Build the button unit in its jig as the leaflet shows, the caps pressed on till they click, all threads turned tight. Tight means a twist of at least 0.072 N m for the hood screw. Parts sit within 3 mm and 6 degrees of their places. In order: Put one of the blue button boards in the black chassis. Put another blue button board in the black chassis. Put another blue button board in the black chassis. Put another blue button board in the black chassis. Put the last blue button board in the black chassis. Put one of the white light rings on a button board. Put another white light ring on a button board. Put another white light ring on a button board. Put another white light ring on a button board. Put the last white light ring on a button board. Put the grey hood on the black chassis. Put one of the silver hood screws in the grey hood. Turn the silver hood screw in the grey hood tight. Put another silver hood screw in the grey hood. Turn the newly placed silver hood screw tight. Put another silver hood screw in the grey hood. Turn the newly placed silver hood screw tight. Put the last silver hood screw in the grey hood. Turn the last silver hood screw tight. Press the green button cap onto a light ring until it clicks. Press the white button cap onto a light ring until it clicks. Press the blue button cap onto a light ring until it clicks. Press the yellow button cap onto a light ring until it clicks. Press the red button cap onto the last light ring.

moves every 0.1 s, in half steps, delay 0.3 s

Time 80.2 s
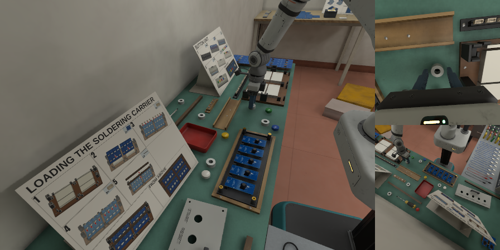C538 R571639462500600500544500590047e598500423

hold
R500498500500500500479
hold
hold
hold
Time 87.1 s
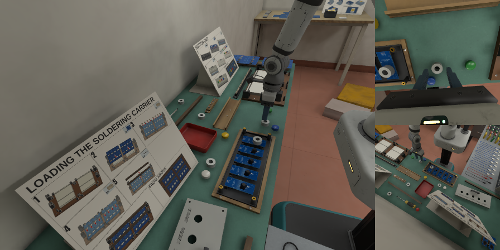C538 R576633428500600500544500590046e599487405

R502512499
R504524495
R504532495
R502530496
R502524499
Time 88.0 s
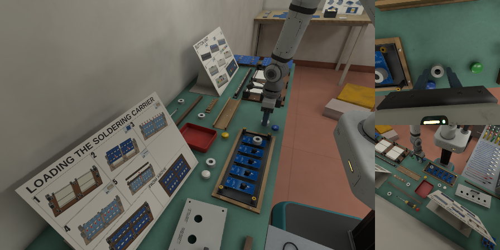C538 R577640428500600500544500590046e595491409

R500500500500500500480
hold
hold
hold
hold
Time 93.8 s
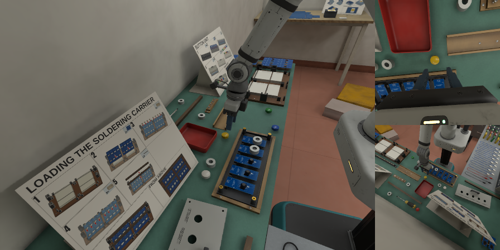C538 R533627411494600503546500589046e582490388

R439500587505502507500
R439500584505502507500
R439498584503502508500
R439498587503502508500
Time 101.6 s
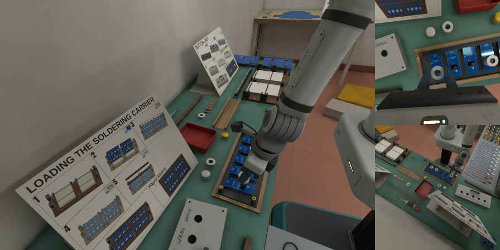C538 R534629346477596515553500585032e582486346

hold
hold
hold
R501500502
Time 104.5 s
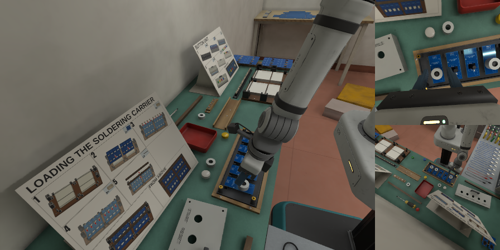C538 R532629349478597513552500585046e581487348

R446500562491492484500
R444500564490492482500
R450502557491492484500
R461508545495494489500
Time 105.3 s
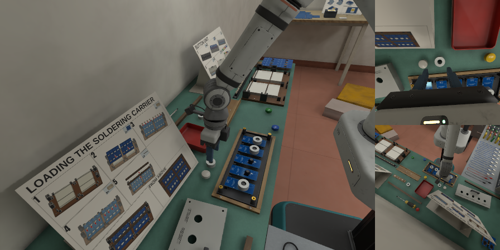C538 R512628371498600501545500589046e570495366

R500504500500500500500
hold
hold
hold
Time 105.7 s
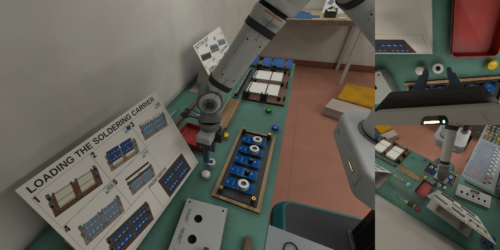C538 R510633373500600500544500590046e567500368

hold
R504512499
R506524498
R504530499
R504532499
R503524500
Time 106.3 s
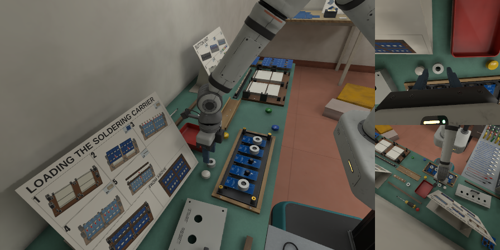C538 R511634373500600500544500590046e566500368

R502516499
R500506500
R500502500
R500500500500500500479
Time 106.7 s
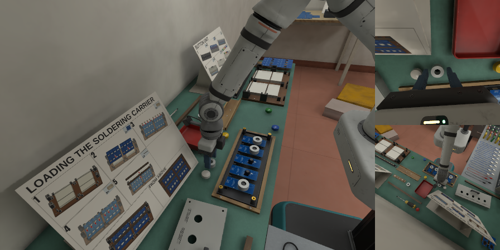C538 R511640373500600500544500590046e563504368

hold
hold
hold
hold
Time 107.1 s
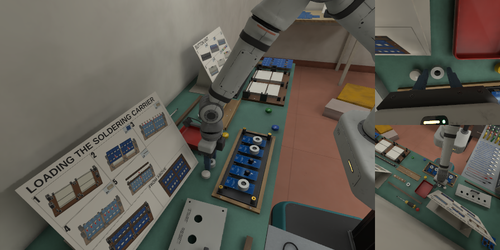C538 R511641373500600500544500590045e563505368

hold
hold
R500500500500500500504
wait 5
R500484500
R503466500
R514446495
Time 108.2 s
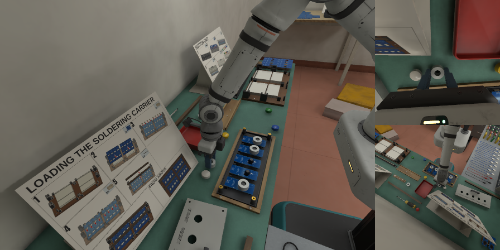C538 R511641373500600500544500590033e563505368

R528436485
R552446473
R574466463
R583484459
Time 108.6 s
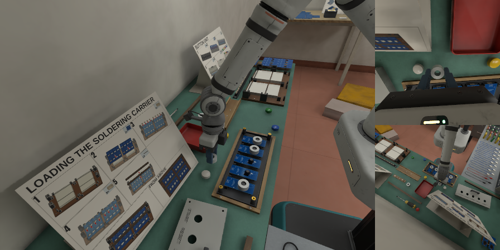C538 R513633372500600500544500590033e567500368

R583496459
R574502463
R560506470
R539520480
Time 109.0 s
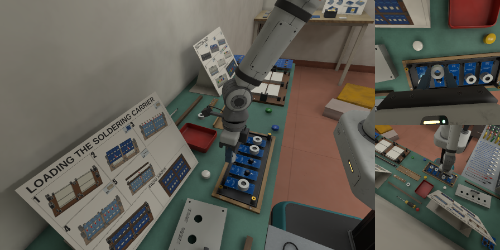C538 R529626364500600500544500590033e577489363

R522530489
R508528497
R502520499
R500510500
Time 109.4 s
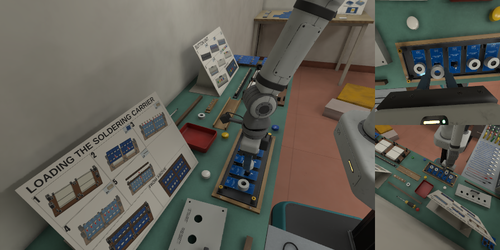C538 R541629358500600500544500590033e581486359

hold
hold
hold
hold
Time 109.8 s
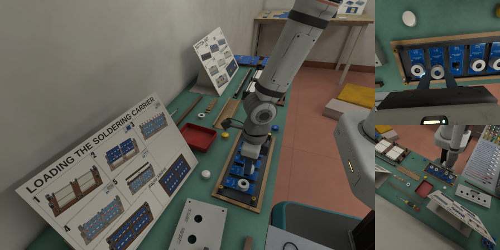C538 R541633358500600500544500590033e578488359

R500502500
R498504501
R498506501
R500508500
R500510500
R500510500
R500510500
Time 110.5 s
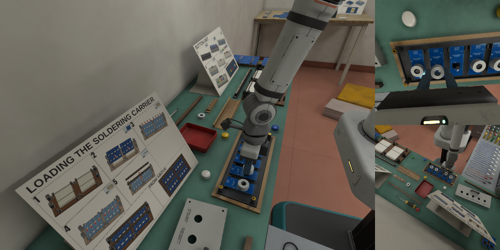C538 R541634358500600500544500590033e577489359

R500510500
R500508500
R500506500
R500502500500500500510
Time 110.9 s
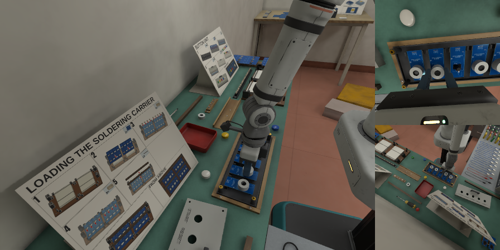C538 R541636358500600500544500590033e575491359

R500500500500500500509
hold
R500500500
hold
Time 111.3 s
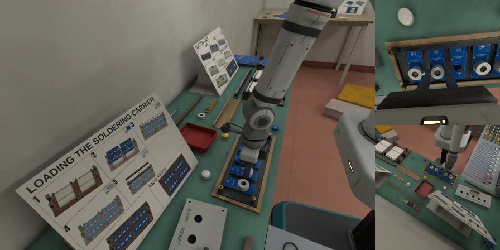C538 R541637358500600500544500590033e574492359

hold
R500482500
R499462506500500500504
R491452529
R478456559
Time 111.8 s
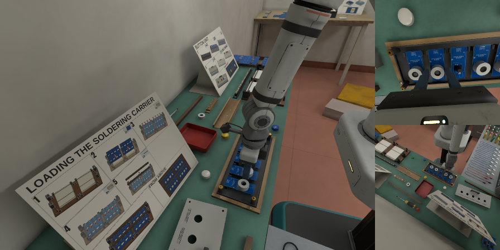C538 R541637358500600500544500590042e574492359

R467472585
R463490597
R459500602
R460500604
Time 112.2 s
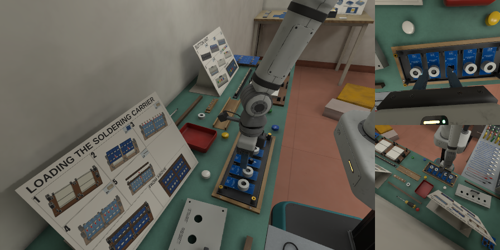C538 R538628365500600500544500590046e580486363

R460500604
R460500604
R460500604
R460500604
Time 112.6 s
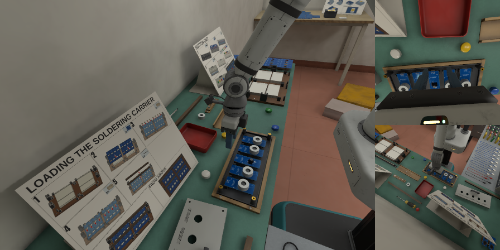C538 R530627387500600499544501590046e578490376

R462500602
R460498604
R460498604
R461500601
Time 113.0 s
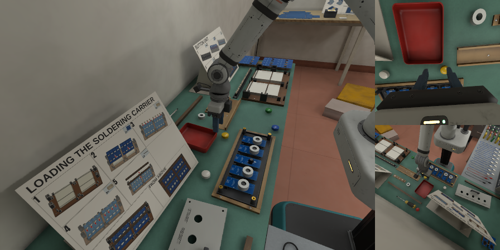C538 R521627409500600499544501590046e575496388

R463500594
R468502586
R476512566
R482524544
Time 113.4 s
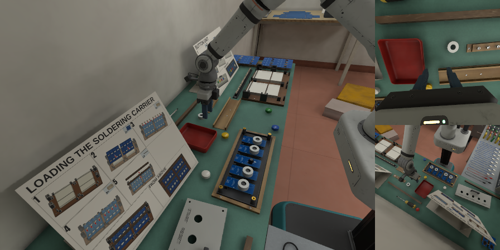C538 R512627432500600499544501590046e572505399

R491526521
R496520505
R500510500
hold
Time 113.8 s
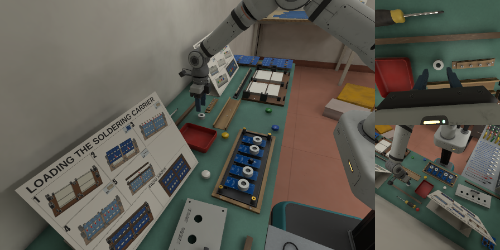C538 R507630447500600499544500590046e569515407

R502500499
hold
hold
hold
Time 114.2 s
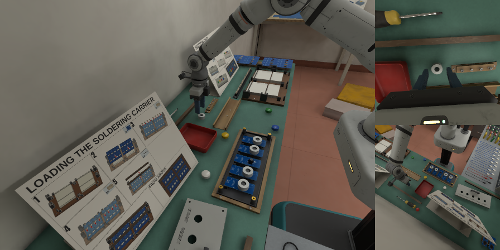C538 R506633448500600500544500590046e568517408

R502510496
R505522494
R505530494
R503532498
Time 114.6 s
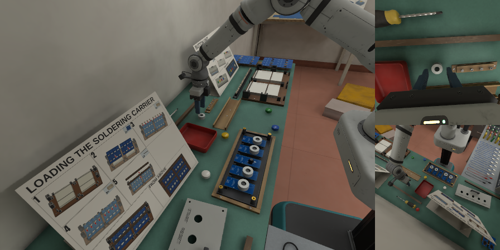C538 R506633448500600500544500590046e568517408

R502526499
R500516500
R500506500
hold
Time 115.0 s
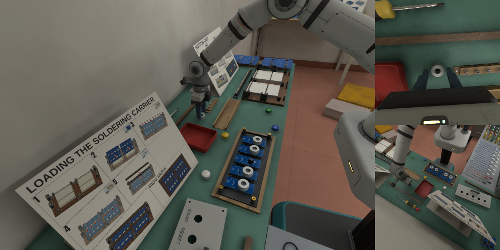C538 R507640447500600500544500590046e567519409

hold
R502500499500500500480
hold
hold
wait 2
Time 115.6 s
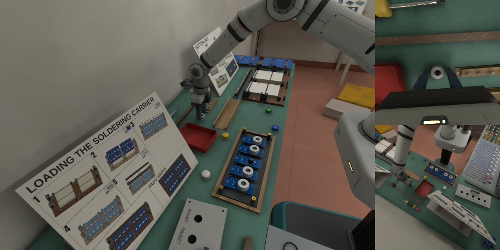C538 R507641447500600500544500590046e566521409

hold
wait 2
R500482500
R502462496
R510442483
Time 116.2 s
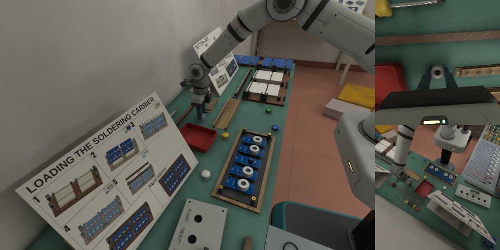C538 R507641446500600500544500590032e566521409

R519432465
R531446439
R543472418
R549490409
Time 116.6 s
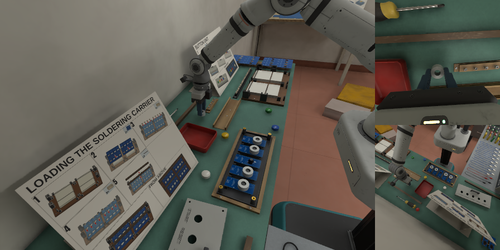C538 R508634445500600500544500590032e569515407

R549496407
R551498406
R549500407
R549500407
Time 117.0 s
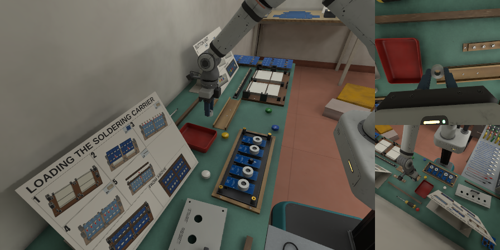C538 R517626429500600500544500590032e574501397

R548500405
R548500405
R549500407
R549500407
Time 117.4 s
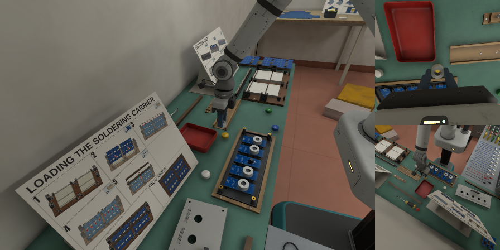C538 R527626408500600500544500590032e579492387

R549500409
R545500417
R537504430
R524518451
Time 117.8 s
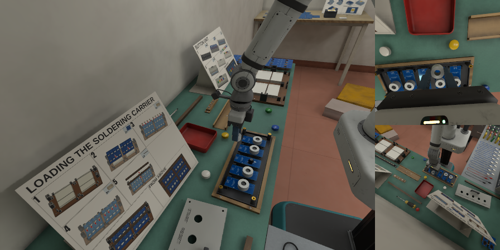C538 R538626387500600500544500590032e582486376

R515530472
R506530488
R502522496
hold
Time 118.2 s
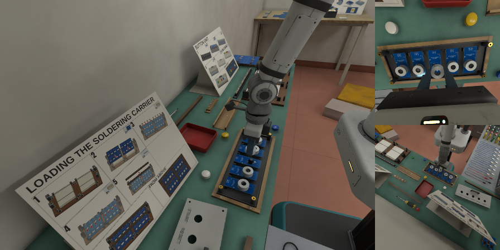C538 R546628372500600500544500590032e584484368

hold
hold
R500500500
hold
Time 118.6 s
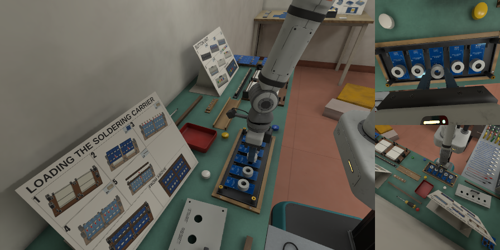C538 R547633371500600500544500590032e580487367

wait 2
R501502502
R501504502
R501506502
R500508500
R500510500
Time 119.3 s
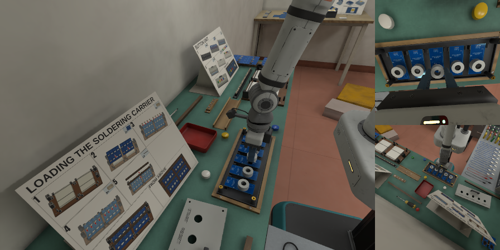C538 R547633371500600500544500590032e580487367

R500510500
R500510500
R500510500
R500510500
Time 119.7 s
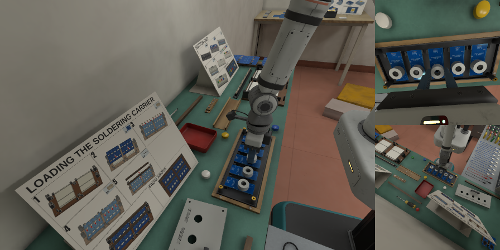C538 R547635371500600500544500590032e578488368

hold
R500502500501500502510
hold
R500500500500500500500
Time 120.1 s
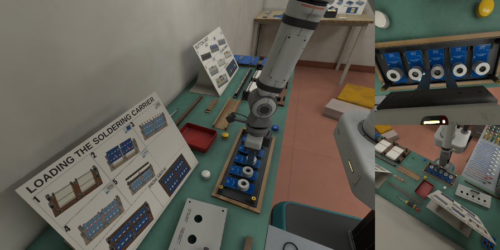C538 R547637371500600500544500590032e576490368

hold
hold
hold
R502482499
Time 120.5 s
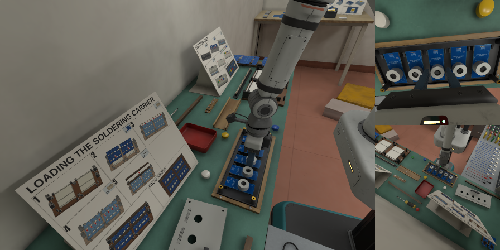C538 R547637371500600500544500590042e576490368

R500462497500498500540
R492448486500494500540
R481446469500486500540
R470462450500474500540
R462482436500466500540
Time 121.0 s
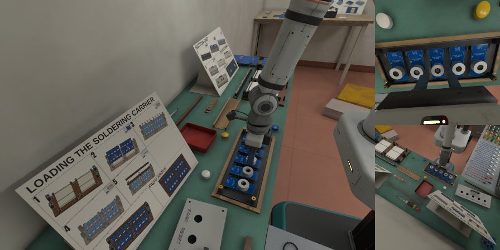C538 R547633371500600500544500590042e579487367

R458496429499464498536
R455500429500464500500
R454500427500464500500
R455500426500462500500
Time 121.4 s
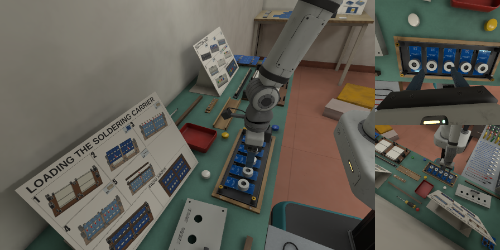C538 R541625361499600500527500596071e584484360

R455500426498462501500
R457500428498462501500
R457498428500464500500
R457500428500464500500
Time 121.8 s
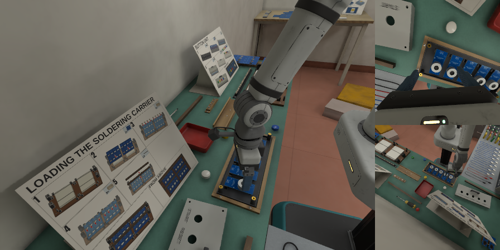C538 R531625345500600501499499600098e580487351

R455500426500464500500
R457500428498462501500
R457500428498462501500
R457498428500464500500
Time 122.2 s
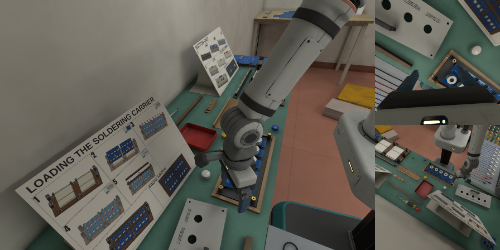C538 R521625329500600501471499596098e576492343

R455500426500464500500
R455500426500464500500
R458500429498464501500
R461500434498466501500
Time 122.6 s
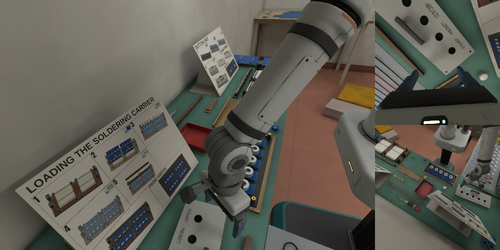C538 R512625313500600501445499584098e572499335

R465498444500472500500
R473498455500478500500
R482500471498484501500
R490500482498484501500
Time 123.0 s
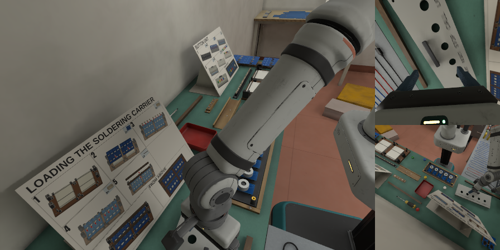C538 R502625297500600500425500566098e568507327

R494500492500456500500
R499500498500424500500
R500500500500408500500
R501498502500404500500
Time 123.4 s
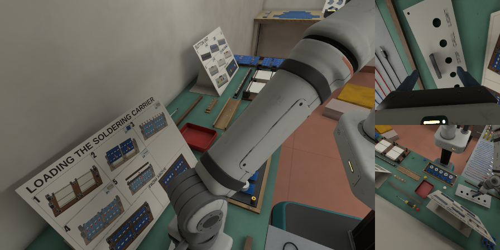C538 R498625290500600500416500554098e566512323

R500498500500404500500
R500500500500404500500
R500500500500404500500
R500500500500404500500
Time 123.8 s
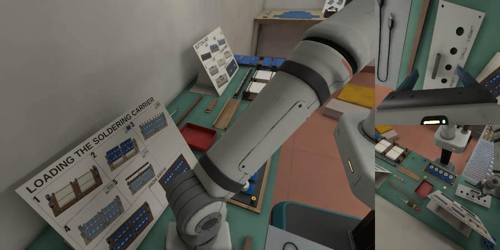C538 R498625290500600500400500492098e566512323

R500500500500404500500
R500500500500412500500
R500498500500446500500
R500498500500480500500
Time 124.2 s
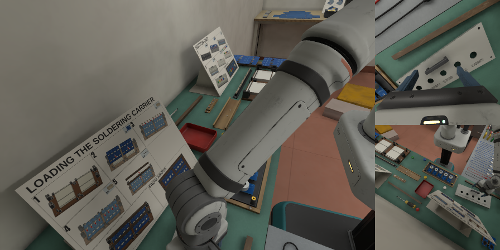C538 R498625290500600500431500428098e566512323

hold
hold
hold
R503514500498500501500
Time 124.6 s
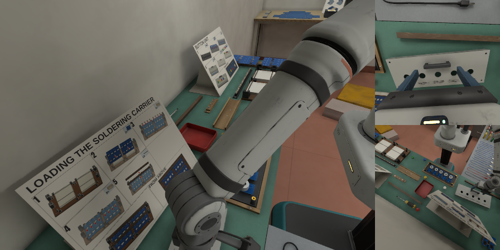C538 R498625290500600500467500405098e566512323

R506526501498498501500
R506534501500498500500
R502536499
R502528499
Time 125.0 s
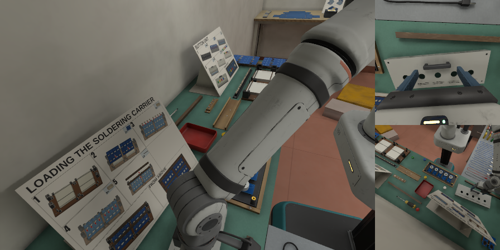C538 R498627290500600500468500405098e565513323

R500518500
R500508500
R500502500
hold
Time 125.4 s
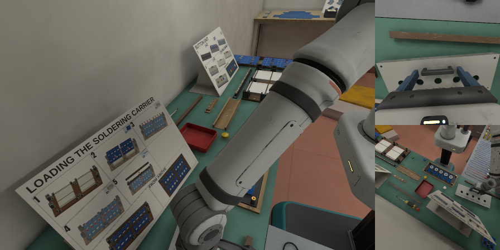C538 R498634290500600500468500405098e564516322

R500498500500500500468
hold
R500500500
hold
hold
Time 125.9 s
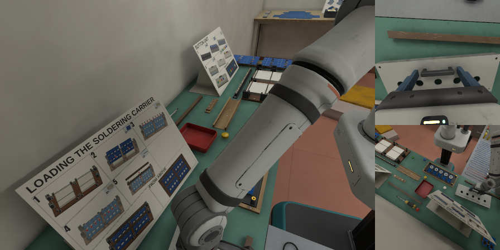C538 R498635290500600500468500405096e563517322

hold
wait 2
R500482500
R500462500
R501446502
